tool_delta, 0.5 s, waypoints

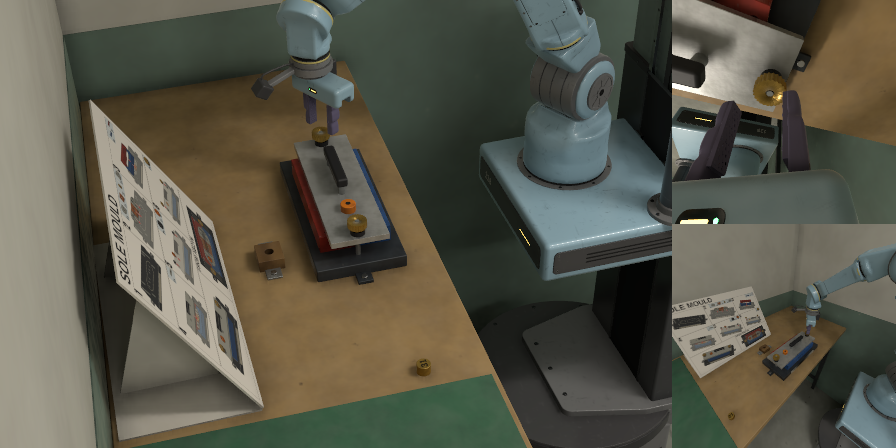R -82 996 1564, -1 100 -1, -71 0 71, 39. Base. Camera 1106, -3 62 79, 100 4 0

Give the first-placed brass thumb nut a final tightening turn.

R540429484500500409500 B500500500
